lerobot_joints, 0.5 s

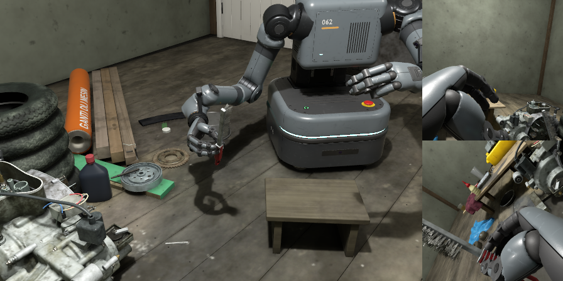R joints -16 15 37 116 74 -49 49, 492 -479 312, 72 68 -9, 66 -72 -22, 11, tips 17 32 123, 25 60 124, 6 60 124, -14 42 56. L joints 59 12 -20 75 91 -55 4, 637 -158 524, -31 -81 -50, -68 56 -48, 44, tips 16 -16 124, 26 -77 124, 6 -77 125, -13 -40 67. Torso joints 12. Camera 1438 -526 859, -87 3 -49, 6 100 -4
{"right_j1.pos": -15.7, "right_j2.pos": 15.2, "right_j3.pos": 37.3, "right_j4.pos": 115.6, "right_j5.pos": 74.5, "right_j6.pos": -49.3, "right_j7.pos": 48.8, "right_grip.pos": 12, "right_thumb_x.pos": 16.7, "right_thumb_y.pos": 31.9, "right_thumb_z.pos": 123.0, "right_index_x.pos": 24.7, "right_index_y.pos": 59.9, "right_index_z.pos": 124.3, "right_middle_x.pos": 5.6, "right_middle_y.pos": 59.6, "right_middle_z.pos": 124.3, "right_ring_x.pos": -13.5, "right_ring_y.pos": 42.3, "right_ring_z.pos": 56.3, "left_j1.pos": 59.4, "left_j2.pos": 12.3, "left_j3.pos": -20.0, "left_j4.pos": 75.5, "left_j5.pos": 91.1, "left_j6.pos": -55.2, "left_j7.pos": 3.6, "left_grip.pos": 46, "left_thumb_x.pos": 16.5, "left_thumb_y.pos": -16.2, "left_thumb_z.pos": 123.8, "left_index_x.pos": 26.3, "left_index_y.pos": -76.8, "left_index_z.pos": 124.4, "left_middle_x.pos": 5.6, "left_middle_y.pos": -77.2, "left_middle_z.pos": 124.6, "left_ring_x.pos": -13.1, "left_ring_y.pos": -40.3, "left_ring_z.pos": 66.6, "t1.pos": 11.8}

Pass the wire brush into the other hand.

{"right_j1.pos": -6.1, "right_j2.pos": 14.9, "right_j3.pos": 38.7, "right_j4.pos": 108.9, "right_j5.pos": 96.5, "right_j6.pos": -54.8, "right_j7.pos": 30.3, "right_grip.pos": 0, "right_thumb_x.pos": 22.7, "right_thumb_y.pos": 70.4, "right_thumb_z.pos": 103.5, "right_index_x.pos": 22.6, "right_index_y.pos": 40.1, "right_index_z.pos": 115.5, "right_middle_x.pos": 5.6, "right_middle_y.pos": 39.6, "right_middle_z.pos": 113.9, "right_ring_x.pos": -13.4, "right_ring_y.pos": 42.3, "right_ring_z.pos": 56.2, "left_j1.pos": 56.8, "left_j2.pos": 12.6, "left_j3.pos": -23.9, "left_j4.pos": 78.4, "left_j5.pos": 90.3, "left_j6.pos": -48.1, "left_j7.pos": 7.2, "left_grip.pos": 46, "left_thumb_x.pos": 16.5, "left_thumb_y.pos": -16.0, "left_thumb_z.pos": 123.8, "left_index_x.pos": 26.1, "left_index_y.pos": -76.5, "left_index_z.pos": 124.5, "left_middle_x.pos": 5.6, "left_middle_y.pos": -77.3, "left_middle_z.pos": 124.7, "left_ring_x.pos": -13.1, "left_ring_y.pos": -40.3, "left_ring_z.pos": 66.6, "t1.pos": 11.1}
